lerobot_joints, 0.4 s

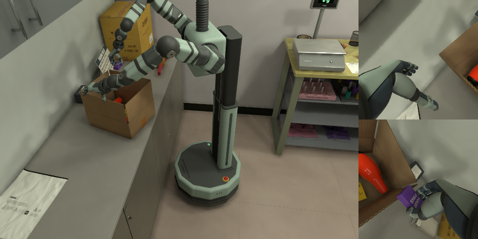R joints 139 18 34 103 56 -14 10, 520 -220 1094, -22 4 -97, 84 -49 -21, 31, tips 13 18 104, 18 61 105, 3 61 105, -10 61 102. L joints 130 20 11 83 -24 -8 -37, 658 141 1130, 24 -30 -92, -77 52 -36, 81, tips 12 11 103, 18 -90 104, 3 -89 105, -11 -90 102. Torso joints 823. Base. Camera 507 1332 1895, -17 -75 -64, -97 26 -4
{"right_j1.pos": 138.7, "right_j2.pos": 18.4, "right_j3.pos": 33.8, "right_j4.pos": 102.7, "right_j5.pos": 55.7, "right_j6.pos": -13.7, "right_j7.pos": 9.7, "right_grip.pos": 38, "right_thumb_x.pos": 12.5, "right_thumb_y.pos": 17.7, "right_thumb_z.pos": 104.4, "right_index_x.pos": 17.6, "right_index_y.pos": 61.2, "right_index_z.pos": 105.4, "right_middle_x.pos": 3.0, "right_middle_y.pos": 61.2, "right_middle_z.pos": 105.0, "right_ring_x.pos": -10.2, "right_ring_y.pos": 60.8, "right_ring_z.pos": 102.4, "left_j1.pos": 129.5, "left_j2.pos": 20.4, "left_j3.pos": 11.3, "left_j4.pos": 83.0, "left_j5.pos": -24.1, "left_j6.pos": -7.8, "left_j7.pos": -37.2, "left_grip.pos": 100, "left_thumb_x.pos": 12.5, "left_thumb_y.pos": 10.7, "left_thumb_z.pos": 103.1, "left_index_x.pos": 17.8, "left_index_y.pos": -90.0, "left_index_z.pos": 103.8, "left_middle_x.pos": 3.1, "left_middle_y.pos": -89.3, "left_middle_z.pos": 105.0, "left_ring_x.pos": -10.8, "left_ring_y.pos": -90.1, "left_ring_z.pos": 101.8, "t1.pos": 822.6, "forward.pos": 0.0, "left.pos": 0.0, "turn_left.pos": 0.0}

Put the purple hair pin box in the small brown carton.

{"right_j1.pos": 132.9, "right_j2.pos": 5.0, "right_j3.pos": 41.4, "right_j4.pos": 93.7, "right_j5.pos": 58.2, "right_j6.pos": -21.8, "right_j7.pos": 20.7, "right_grip.pos": 20, "right_thumb_x.pos": 12.9, "right_thumb_y.pos": 31.7, "right_thumb_z.pos": 101.4, "right_index_x.pos": 17.4, "right_index_y.pos": 53.8, "right_index_z.pos": 104.1, "right_middle_x.pos": 3.2, "right_middle_y.pos": 56.8, "right_middle_z.pos": 103.9, "right_ring_x.pos": -10.7, "right_ring_y.pos": 58.9, "right_ring_z.pos": 102.3, "left_j1.pos": 129.5, "left_j2.pos": 20.4, "left_j3.pos": 11.3, "left_j4.pos": 83.0, "left_j5.pos": -24.1, "left_j6.pos": -7.8, "left_j7.pos": -37.2, "left_grip.pos": 100, "left_thumb_x.pos": 12.5, "left_thumb_y.pos": 11.0, "left_thumb_z.pos": 103.6, "left_index_x.pos": 17.8, "left_index_y.pos": -90.1, "left_index_z.pos": 103.7, "left_middle_x.pos": 3.1, "left_middle_y.pos": -89.2, "left_middle_z.pos": 105.1, "left_ring_x.pos": -10.8, "left_ring_y.pos": -89.9, "left_ring_z.pos": 101.8, "t1.pos": 822.5, "forward.pos": 0.0, "left.pos": 0.0, "turn_left.pos": 0.0}
